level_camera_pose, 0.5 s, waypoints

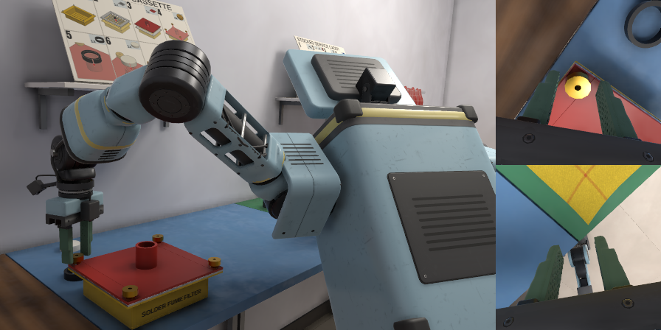R 399 320 1271, 1 100 0, 97 -1 26, 35. L -336 317 796, 0 100 -1, 32 1 95, 41. Base. Camera 410, 1 15 99, 100 -4 0
R600580568501600500597499526035 L416579449500600499532501595041 B500500500

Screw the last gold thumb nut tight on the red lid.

L416579449500600499533501594034
